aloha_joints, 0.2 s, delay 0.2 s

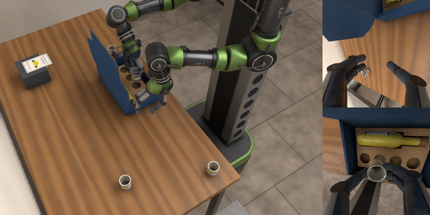R joints 3 -12 102 51 -98 82, 377 -126 114, 1 19 -98, 14 -97 -19, 32, tips 0 -25 145, 12 23 146, -12 24 146. L joints -24 -6 106 -3 -111 12, 453 93 150, 52 -2 -86, -83 22 -51, 46, tips 0 32 145, 12 -31 147, -12 -31 147. Torso joints 787. Base. Camera 786 717 1099, -33 -51 -80, -85 53 1
[-0.414, -0.096, 1.850, -0.060, -1.931, 0.208, 0.37, 0.000, 0.032, 0.145, 0.012, -0.031, 0.147, -0.012, -0.031, 0.147, 0.058, -0.203, 1.785, 0.885, -1.705, 1.425, 0.25, 0.000, -0.025, 0.145, 0.012, 0.023, 0.146, -0.012, 0.024, 0.146, 0.787, 0.000, 0.000, 0.000]

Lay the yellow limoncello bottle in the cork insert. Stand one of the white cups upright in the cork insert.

[-0.071, 0.029, 1.678, -0.212, -1.788, -0.682, 0.37, 0.000, 0.032, 0.145, 0.012, -0.031, 0.147, -0.012, -0.031, 0.147, 0.058, -0.200, 1.771, 0.904, -1.702, 1.430, 0.13, 0.000, -0.006, 0.140, 0.012, 0.007, 0.140, -0.012, 0.006, 0.140, 0.787, 0.000, 0.000, 0.000]
